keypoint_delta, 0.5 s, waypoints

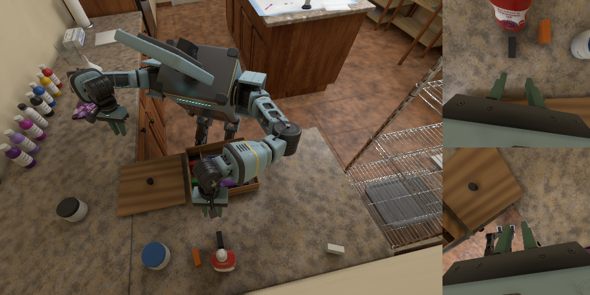R -462 669 563, -5 99 -16, -99 -2 17, 22. L -69 741 238, 0 97 -24, -100 1 4, 40. Base. Camera 1763, -4 82 57, 100 5 0

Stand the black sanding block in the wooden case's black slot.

R500500500 L512538431512498481510499505 B500500500
